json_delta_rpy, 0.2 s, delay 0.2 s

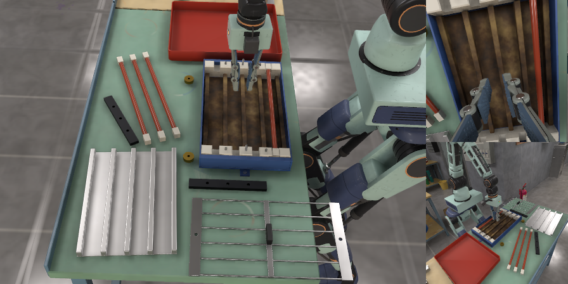R 386 34 97, 1 0 -100, -100 -10 -1, 22. Base. Camera 476 982 941, -2 -66 -75, -100 -2 4

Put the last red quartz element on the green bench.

{"arm": {"position": {"x": -24.6, "y": 5.2, "z": 0.1}, "rotation": {"roll": 0.0, "pitch": 0.1, "yaw": -1.5}}}
